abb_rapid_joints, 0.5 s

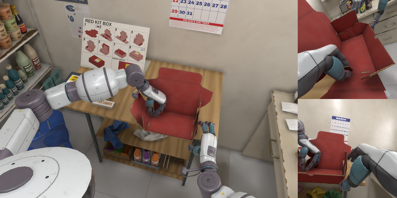R joints 108 87 -96 135 -29 -43 134, 681 -313 895, 71 36 -61, 70 -24 67, 95, tips 21 0 154, 30 116 155, 6 116 155. L joints 114 24 -77 84 89 -67 -12, 799 -86 841, -9 6 -99, -34 93 8, 0, tips 21 -45 153, 30 -61 153, 6 -64 152. Torso joints 293. Base. Camera 75 -253 1720, 67 18 -72, 28 -96 2
T_ROB_R: MoveAbsJ [107.6,86.7,-96.4,134.6,-28.9,-43.1,134.0], vmax, fine, tool0;
T_ROB_R: g_MoveTo 95.0;
T_ROB_R: Set_thumb [21.5,0.5,153.6];
T_ROB_R: Set_index [30.1,115.8,154.7];
T_ROB_R: Set_middle [6.1,116.0,154.6];
T_ROB_L: MoveAbsJ [114.1,23.6,-76.7,83.8,88.6,-66.6,-11.6], vmax, fine, tool0;
T_ROB_L: g_MoveTo 0.0;
T_ROB_L: Set_thumb [20.7,-44.6,153.0];
T_ROB_L: Set_index [29.7,-61.4,153.0];
T_ROB_L: Set_middle [6.4,-64.2,152.2];
Set_torso [293.4];
Set_base [0.0,0.0,0.0];

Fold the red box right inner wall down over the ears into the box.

T_ROB_R: MoveAbsJ [114.8,82.4,-95.8,129.8,-6.2,-36.8,122.3], vmax, fine, tool0;
T_ROB_R: g_MoveTo 95.1;
T_ROB_R: Set_index [29.1,116.0,154.7];
T_ROB_R: Set_middle [6.1,116.1,154.6];
T_ROB_L: MoveAbsJ [113.1,23.0,-77.2,81.9,89.2,-66.7,-12.4], vmax, fine, tool0;
T_ROB_L: Set_thumb [23.1,-59.9,148.4];
T_ROB_L: Set_index [28.9,-54.0,149.9];
T_ROB_L: Set_middle [6.4,-62.2,151.6];
Set_base [-0.1,0.0,0.0];
